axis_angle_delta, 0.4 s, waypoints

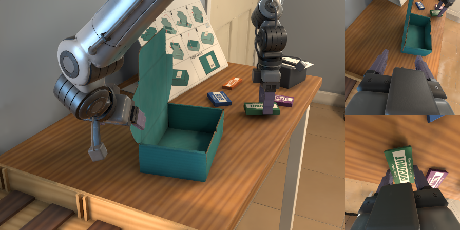R 175 -275 880, 0 0 -100, 19 -98 0, 57. L 478 205 1039, -6 -79 -61, -100 7 0, 76. Base. Camera 220 1016 1457, 17 -89 -43, -98 -18 0

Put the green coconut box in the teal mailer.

right position: 2.7 4.2 6.9; rotation: 0.00 -0.01 -1.00 2.7; gripper: 5.6
left position: 0.0 0.0 0.0
base: 0.0 0.0 0.0
